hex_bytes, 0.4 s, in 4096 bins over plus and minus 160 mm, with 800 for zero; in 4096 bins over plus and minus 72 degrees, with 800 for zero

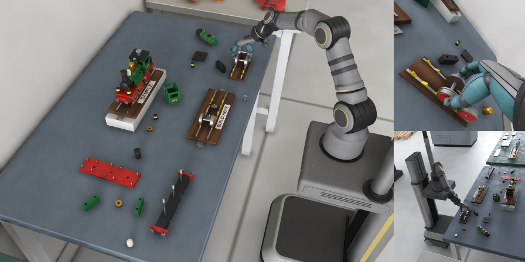R 177 1013 1340, 0 100 0, -95 0 32, 48, tips 13 9 105, 20 69 105, 5 69 106. Base. Camera 1061, -1 74 68, 100 1 0

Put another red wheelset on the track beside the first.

8578086E88008008009E280988A7D97F67AB7F58027B47E7800800800
